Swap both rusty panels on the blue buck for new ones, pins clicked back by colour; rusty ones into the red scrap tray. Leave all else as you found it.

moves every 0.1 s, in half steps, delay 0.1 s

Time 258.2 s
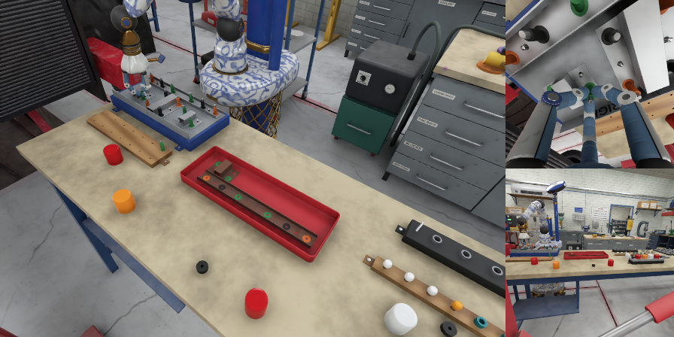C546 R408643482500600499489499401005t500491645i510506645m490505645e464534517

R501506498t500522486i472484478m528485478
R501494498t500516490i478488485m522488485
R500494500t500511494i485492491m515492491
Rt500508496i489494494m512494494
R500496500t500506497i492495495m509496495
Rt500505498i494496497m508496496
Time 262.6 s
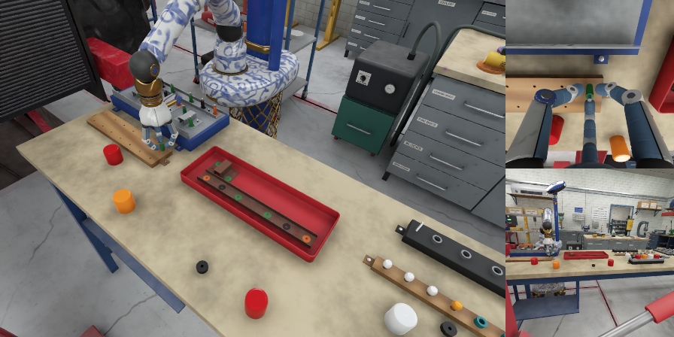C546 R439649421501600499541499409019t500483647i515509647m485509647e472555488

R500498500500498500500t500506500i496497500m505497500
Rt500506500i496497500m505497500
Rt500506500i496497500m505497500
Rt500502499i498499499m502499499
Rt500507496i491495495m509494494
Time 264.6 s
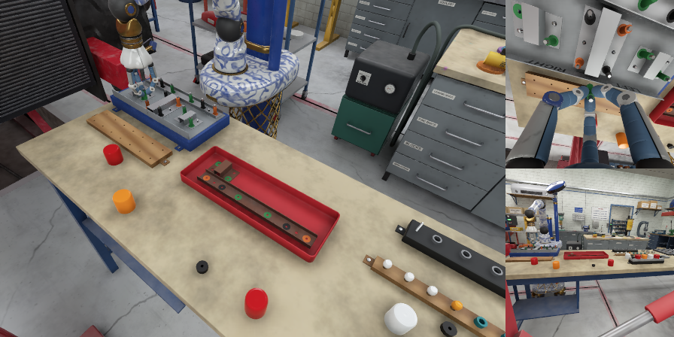C546 R417627464501600499566499425006t500490646i510506646m490506647e467532519

R447498604502484501500
R449500603502484501500
R449506603502484501500
R452514595500484500500
R465530570500486500500
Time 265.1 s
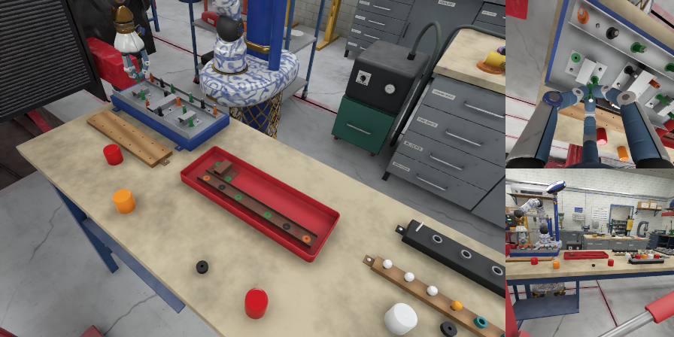C546 R404628489500600499576499435006t500490646i510506646m490506647e465529528

R480546544502488501500
R491546520502492501500
R495534507
R499518502
hold
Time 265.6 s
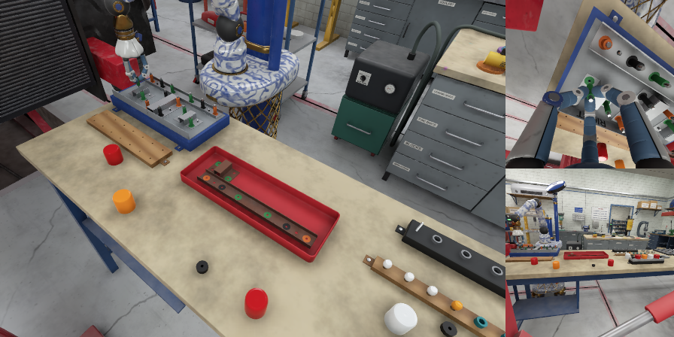C546 R400638497501600499581499441006t500490646i510506646m490506647e460530528

hold
hold
R498500499498500499500t500516490i479488485m522487484
R497502501497500497500t500521487i474485480m527484479
R497502501498500495500i473484479m527484478
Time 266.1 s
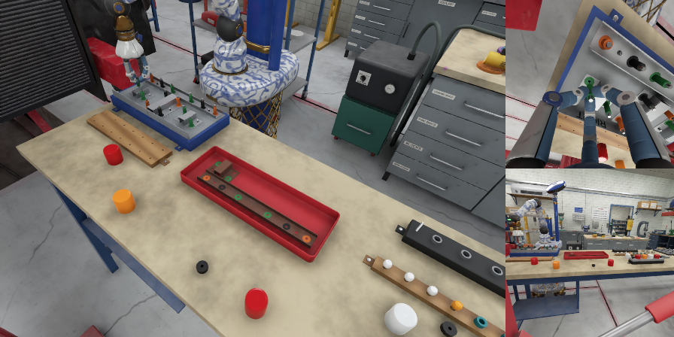C546 R400638497502600498580498441006t500490646i510506646m491506646e459530528

R497504501498500495500t500521487
R499510502
R499518502
R500520500
R500522500
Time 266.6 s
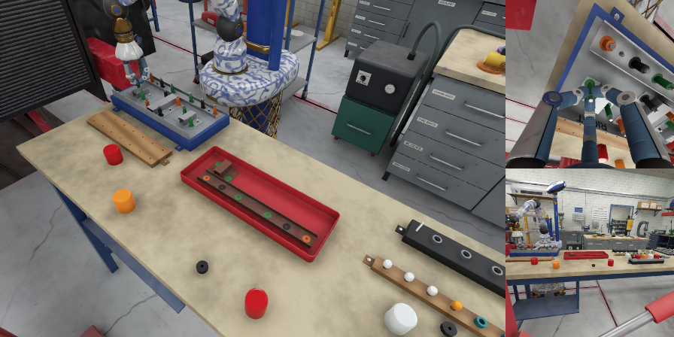C546 R399641497504600497580495441006t500490646i510506646m491506646e457532527

R502526501
R502526501
R502524501t500522486i474485480e495508485
R500516500
hold
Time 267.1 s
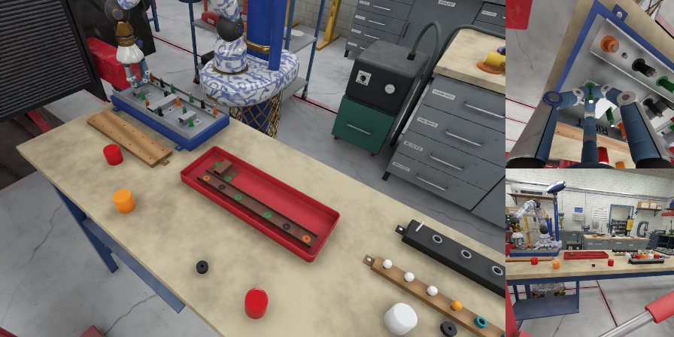C546 R400643497504600497580495441005t500491646i510506645m491506646e456532525

hold
R500504500t500516491i480488487m521487486
R500494500t500512494i485491491m516490490
R500494500t500509496i488493494m513492493
Rt500507496i491494495m510494494
Rt500506497i493496496m508495496
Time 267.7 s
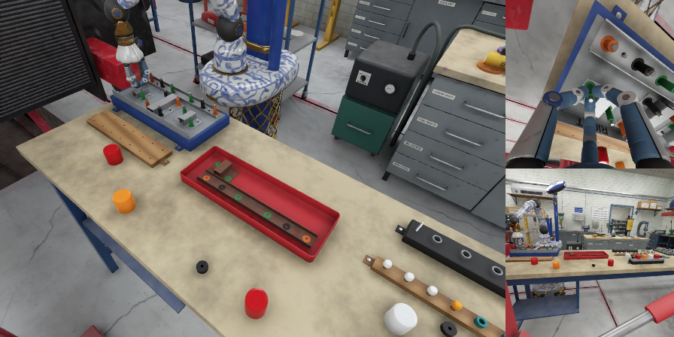C546 R400643497504600497580495441008t500489647i511506646m490506647e457532526

Rt500505497i494496496m507496496
Rt500504498i496497497m505497497
Rt500501499i498499499m502499499
R500496500500498500500t500499500i500500501m500500499
R500480500t500499500i501500500m499500500
R500462500t500499500i501501500m499501500
R500442500t500498500i502501499m498501500
R500428500t500494500i504503500m496503500
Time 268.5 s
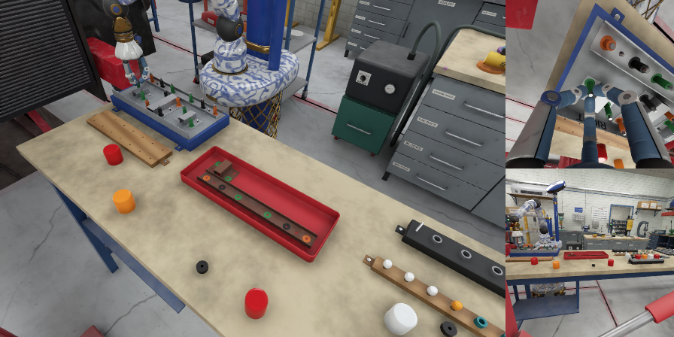C546 R400639497504600497581495442011t500488647i512507647m488507647e458531527

R500422500i503502500m496502500
R500426500
R498442499
R498460499
R498482499
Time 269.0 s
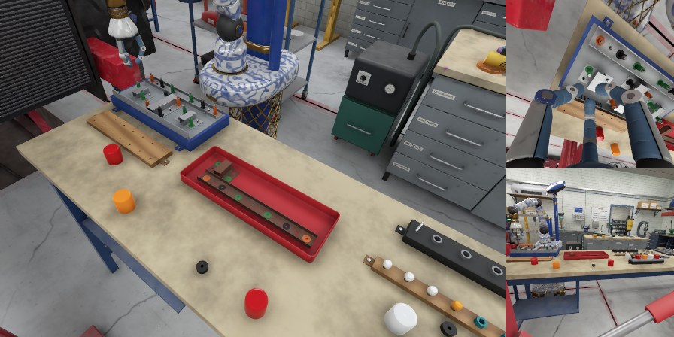C546 R400619498503600497581495441021t500482647i516509647m484509647e465527534

R500494500
hold
hold
hold
hold
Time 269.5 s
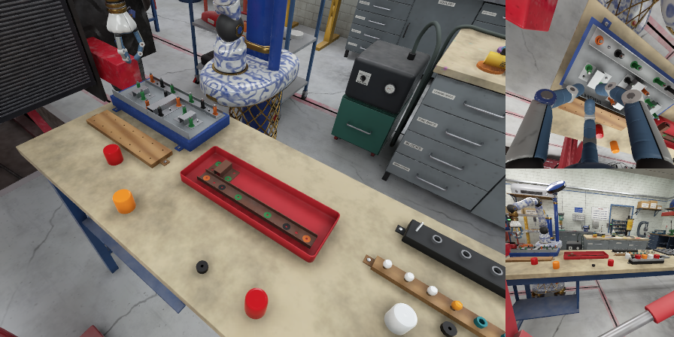C546 R400617498504600497581495442021t500482647i516509647m484509647e465527534

hold
hold
hold
hold
hold
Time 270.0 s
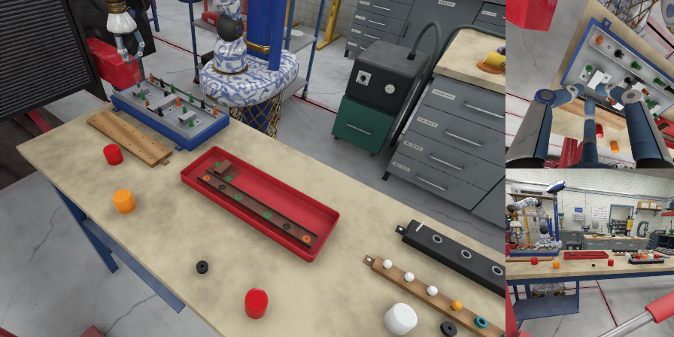C546 R400617498504600497581495442021t500482647i516509647m484509647e465527534

done
